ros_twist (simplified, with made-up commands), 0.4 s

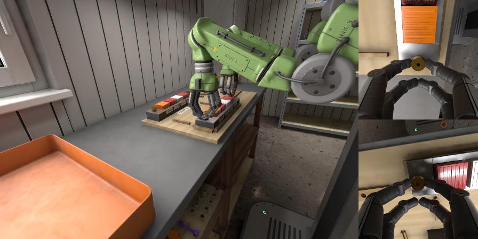R 402 -148 929, 0 0 -100, 13 99 0, 19, tips 19 -17 146, 18 17 146, -18 8 143, -18 -8 143. L 388 163 928, 0 0 -100, -100 2 0, 18, tips 19 17 146, 18 -17 147, -18 -6 142, -18 6 142. Base. Camera 156 652 1152, 52 -75 -40, -83 -55 -6

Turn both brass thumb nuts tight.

right_twist: {linear: {x: -0.021, y: -0.031, z: 0.000}, angular: {x: 0.00, y: 0.00, z: -2.10}}
right_gripper: {position: 0.003}
right_thumb: {thumb_x: 0.000, thumb_y: 0.010, thumb_z: -0.001}
right_index: {index_x: 0.000, index_y: -0.010, index_z: -0.003}
right_middle: {middle_x: 0.000, middle_y: -0.007, middle_z: -0.002}
right_ring: {ring_x: 0.000, ring_y: 0.008, ring_z: -0.001}
left_twist: {linear: {x: 0.032, y: -0.018, z: -0.001}, angular: {x: -0.01, y: 0.00, z: -2.10}}
left_gripper: {position: 0.003}
left_thumb: {thumb_x: -0.001, thumb_y: -0.003, thumb_z: 0.000}
left_index: {index_x: 0.000, index_y: 0.002, index_z: -0.002}
left_middle: {middle_x: 0.000, middle_y: 0.001, middle_z: 0.002}
left_ring: {ring_x: 0.000, ring_y: 0.000, ring_z: 0.000}
cmd_vel: {linear: {x: 0.000, y: 0.000}, angular: {z: 0.000}}
